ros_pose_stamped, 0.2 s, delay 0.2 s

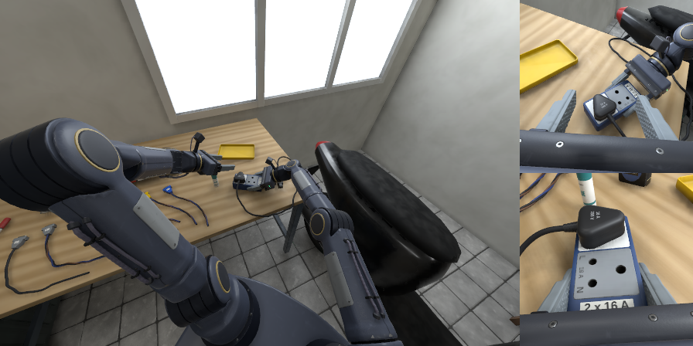R 526 340 20, -29 81 -51, 94 34 0, 70. L 444 408 191, 80 -25 -55, -29 -96 1, 72. Camera 44 40 672, 62 33 -72, 47 -88 0
right_pose: {position: {x: 0.5259, y: 0.3402, z: 0.0203}, orientation: {x: -0.502, y: -0.711, z: -0.282, w: 0.404}}
right_gripper: {position: 0.0698}
left_pose: {position: {x: 0.4436, y: 0.4080, z: 0.1913}, orientation: {x: 0.872, y: -0.127, z: 0.467, w: 0.072}}
left_gripper: {position: 0.0720}

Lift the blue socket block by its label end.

right_pose: {position: {x: 0.5246, y: 0.3400, z: 0.0202}, orientation: {x: -0.502, y: -0.711, z: -0.282, w: 0.404}}
right_gripper: {position: 0.0600}
